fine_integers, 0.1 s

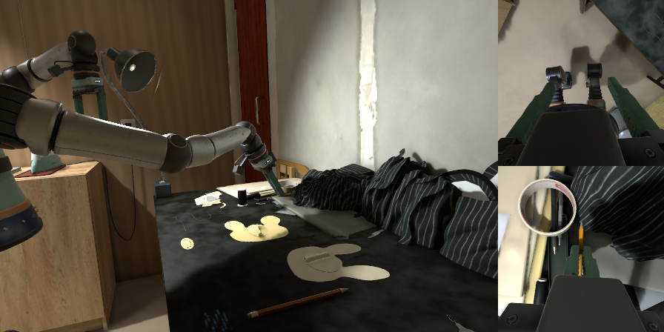R 662 -489 26, 42 -29 -86, -59 -80 -2, 5. L 342 -65 254, 0 0 -100, 0 -100 0, 80. Camera -241 -841 266, 88 45 -16, 44 -89 -5
66213,-48874,2569,27483,-9108,7561,532,34201,-6519,25449,31415,32,-4,8000

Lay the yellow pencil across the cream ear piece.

64849,-48193,4470,27509,-9112,7549,0,34175,-6497,25445,31414,31,7,8000
